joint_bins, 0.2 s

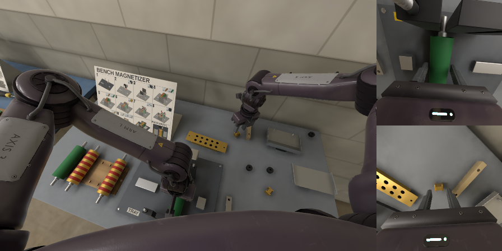R joints 95 43 -127 80 -57 9 113, 529 -314 883, 0 0 -100, 26 -97 0, 37. L joints 90 4 -123 117 -60 -14 -5, 263 7 873, 0 0 -100, 41 91 0, 56. Torso joints 808. Base. Camera 129 -11 1510, 58 -7 -81, -12 -99 0

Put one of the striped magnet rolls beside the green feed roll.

127 128 128 128 128 128 128 85 140 133 135 139 124 137 134 145 129 128 128 128
